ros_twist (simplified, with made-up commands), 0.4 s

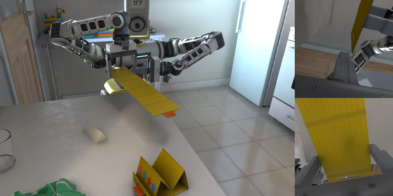R 403 -218 152, 0 0 -100, 7 -100 0, 98. L 332 -140 121, -20 -98 0, -1 0 100, 0. Base. Camera 1303 -542 507, -80 39 -45, 44 90 1

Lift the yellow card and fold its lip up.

right_twist: {linear: {x: 0.000, y: 0.000, z: 0.000}, angular: {x: 0.00, y: 0.00, z: 0.00}}
right_gripper: {position: 0.091}
left_twist: {linear: {x: -0.004, y: -0.015, z: 0.000}, angular: {x: 0.00, y: 0.00, z: 0.00}}
left_gripper: {position: 0.000}
cmd_vel: {linear: {x: 0.000, y: 0.000}, angular: {z: 0.000}}
